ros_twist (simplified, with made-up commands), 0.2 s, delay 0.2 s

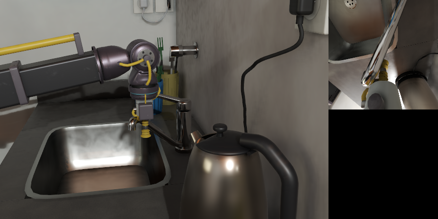R 154 -738 1021, 0 0 -100, 0 -100 0, 40. Camera -662 -665 1348, 94 -14 -31, -15 -99 -2

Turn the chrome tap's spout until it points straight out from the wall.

twist: {linear: {x: 0.087, y: 0.082, z: 0.004}, angular: {x: 0.00, y: 0.00, z: 0.00}}
gripper: {position: 0.040}
